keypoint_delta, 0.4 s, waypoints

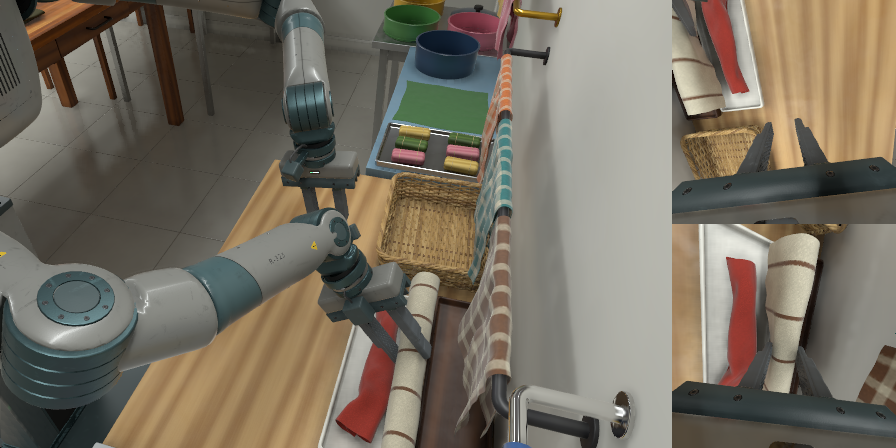R 138 696 480, 57 81 -15, 78 -59 -20, 42. L 11 664 721, 16 99 -4, -95 17 24, 39. Base. Camera 1616, 2 67 75, 100 -3 0

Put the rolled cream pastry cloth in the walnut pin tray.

R559520483523486494503492500 L500500500 B500500500
